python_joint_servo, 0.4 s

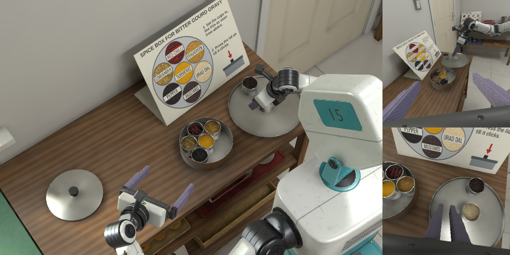R joints 56 30 -55 104 -134 93 43, 551 -120 117, 42 10 -90, 22 -97 0, 16. L joints -24 60 56 117 125 -83 139, 365 332 322, 45 -77 -44, -85 -52 4, 128. Torso joints 334. Base. Camera -332 661 1785, 46 -27 -84, -54 -84 -2
right.servo_j([0.978, 0.522, -0.962, 1.812, -2.343, 1.617, 0.758])
right.gripper.move(0.016)
left.servo_j([-0.411, 1.041, 0.977, 2.040, 2.174, -1.457, 2.431])
left.gripper.move(0.128)
torso.move(0.334)
base.move(0.000, 0.000, 0.000)

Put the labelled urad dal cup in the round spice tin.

right.servo_j([0.921, 0.660, -0.914, 1.806, -2.336, 1.563, 0.760])
